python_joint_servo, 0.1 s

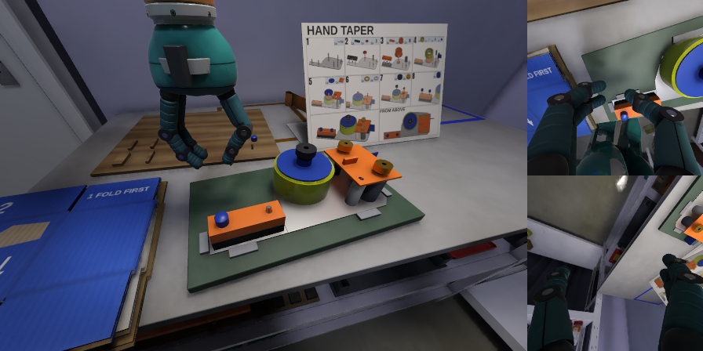R joints 96 86 -66 141 93 -91 8, 343 -250 275, 32 -12 -94, 35 94 0, 126, tips 0 -75 146, 12 74 147, -12 74 147. L joints 84 71 -84 128 -93 75 10, 341 208 112, -1 0 -100, 43 -90 0, 26, tips 0 22 145, 12 -21 146, -12 -21 146. Torso joints 488. Base. Head 28 40. Camera 183 40 255, 68 36 -64, 47 -88 0
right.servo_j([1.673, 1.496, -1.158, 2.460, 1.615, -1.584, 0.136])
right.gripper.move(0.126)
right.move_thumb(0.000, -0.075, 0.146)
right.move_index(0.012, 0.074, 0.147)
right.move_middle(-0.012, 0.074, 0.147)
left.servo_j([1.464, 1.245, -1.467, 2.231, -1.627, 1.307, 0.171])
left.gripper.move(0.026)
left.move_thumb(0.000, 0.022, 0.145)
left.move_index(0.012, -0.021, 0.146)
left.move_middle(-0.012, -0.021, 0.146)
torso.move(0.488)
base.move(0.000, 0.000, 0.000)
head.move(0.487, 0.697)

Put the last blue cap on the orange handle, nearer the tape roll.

right.servo_j([1.676, 1.499, -1.155, 2.462, 1.618, -1.586, 0.137])
left.servo_j([1.469, 1.204, -1.483, 2.013, -1.592, 1.289, -0.011])
left.gripper.move(0.024)
left.move_index(0.012, -0.020, 0.147)
left.move_middle(-0.012, -0.020, 0.147)
torso.move(0.487)
head.move(0.487, 0.696)
